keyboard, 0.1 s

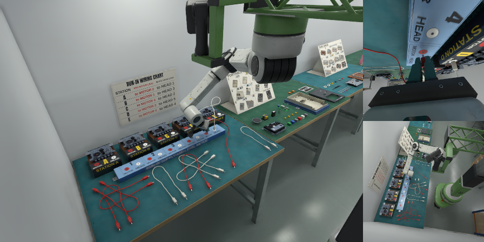R 106 741 1068, 34 78 53, -84 0 55, 12. Base. Camera 812, -3 53 85, 100 5 0

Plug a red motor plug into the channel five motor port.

> a1 f3 x12
